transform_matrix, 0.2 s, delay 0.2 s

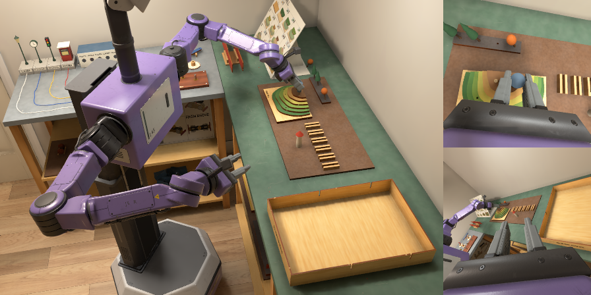R 504 -215 1215, 32 90 -30, 81 -42 -40, 30. L 477 548 968, 55 28 -79, 45 -89 0, 25. Base. Camera 832 -1015 2053, -32 67 -67, 92 38 -6
right matrix: 0.488 0.813 0.317 0.504 0.121 -0.423 0.898 -0.215 0.864 -0.400 -0.305 1.215; gripper: 0.030
left matrix: 0.701 0.452 0.552 0.477 0.358 -0.892 0.276 0.548 0.617 0.005 -0.787 0.968; gripper: 0.025
base: 0.000 0.000 0.000

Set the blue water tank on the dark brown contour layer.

right matrix: 0.488 0.813 0.317 0.504 0.120 -0.423 0.898 -0.215 0.864 -0.400 -0.305 1.215
left matrix: 0.699 0.452 0.554 0.476 0.359 -0.892 0.276 0.547 0.618 0.006 -0.786 0.962; gripper: 0.000
